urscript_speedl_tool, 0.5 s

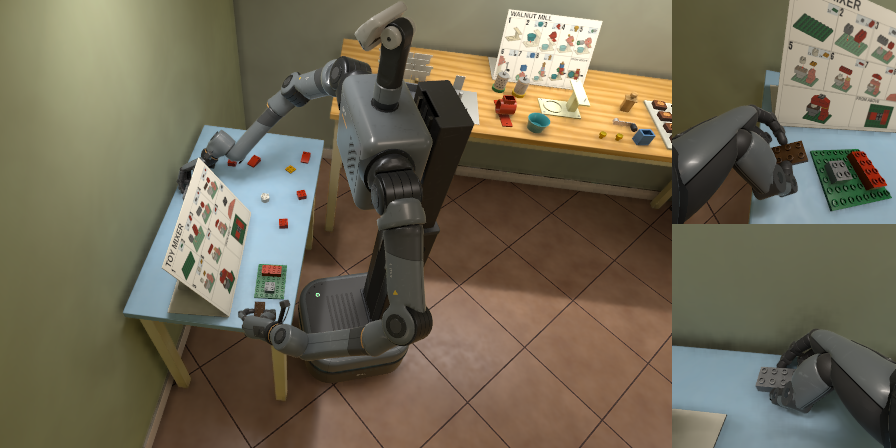R -449 1311 1155, -8 79 -61, -97 9 24, 15, tips 17 25 124, 26 69 125, 6 44 74, -13 40 67. L -139 1282 650, 2 67 74, 99 -14 10, 14, tips 18 -25 108, 26 -66 110, 6 -45 64, -14 -43 57. Base. Camera 1328, 6 79 62, 100 -7 0

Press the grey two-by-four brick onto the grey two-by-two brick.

speedl(in_tool([0.033, -0.060, -0.075, 0.05, -0.02, -0.05]), a=5) # right
rq_move(254) # right
set_thumb([0.004, 0.022, -0.007]) # right
set_index([0.000, -0.024, -0.009]) # right
set_middle([0.000, 0.000, -0.009]) # right
set_ring([0.000, 0.000, -0.010]) # right
speedl(in_tool([0.000, 0.000, 0.000, 0.00, 0.00, 0.00]), a=5) # left
rq_move(254) # left
set_thumb([0.000, 0.000, 0.000]) # left
set_index([0.000, 0.000, 0.000]) # left
set_middle([0.000, 0.000, 0.000]) # left
set_ring([0.000, 0.000, 0.000]) # left
set_base([0.000, 0.000, 0.000])
